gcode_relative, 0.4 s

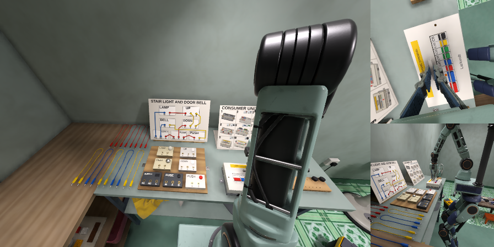R 361 -185 91, -1 -10 -100, -100 1 1, 9. Base. Camera 5 139 696, 76 4 -65, 5 -100 0

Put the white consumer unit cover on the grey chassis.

G91 G1 X-0.3 Y-0.1 Z2.6 A0.0 B0.0 C0.0 S0.0
